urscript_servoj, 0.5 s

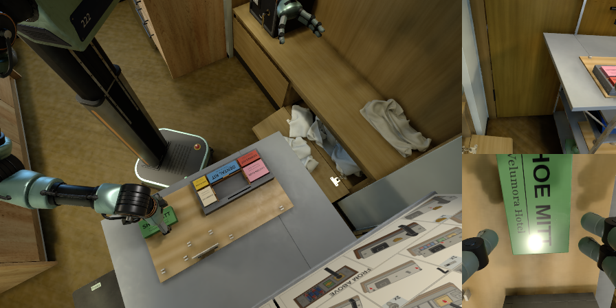R joints -20 44 106 41 -81 -122, 329 -423 60, 0 0 -100, -68 73 0, 69, tips 0 -44 146, 12 43 147, -12 42 147. L joints 21 28 66 103 -67 8, 636 268 257, 55 -81 -21, -82 -57 6, 126, tips 0 75 145, 12 -74 147, -12 -74 147. Torso joints 890. Base. Camera 602 -469 830, -14 38 -91, 96 26 -4
servoj([-0.3502, 0.7732, 1.8448, 0.7234, -1.4190, -2.1294]) # right
rq_move(114) # right
set_thumb([0.000, -0.044, 0.146]) # right
set_index([0.012, 0.043, 0.147]) # right
set_middle([-0.012, 0.042, 0.147]) # right
servoj([0.3627, 0.4854, 1.1599, 1.8016, -1.1746, 0.1437]) # left
rq_move(0) # left
set_thumb([0.000, 0.075, 0.145]) # left
set_index([0.012, -0.074, 0.147]) # left
set_middle([-0.012, -0.074, 0.147]) # left
set_torso([0.890])
set_base([0.000, 0.000, 0.0000])

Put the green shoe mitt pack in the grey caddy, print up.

servoj([-0.3316, 0.7180, 1.7925, 0.6812, -1.4071, -2.1752]) # right
set_middle([-0.012, 0.043, 0.147]) # right
set_base([0.000, 0.000, 0.0003])
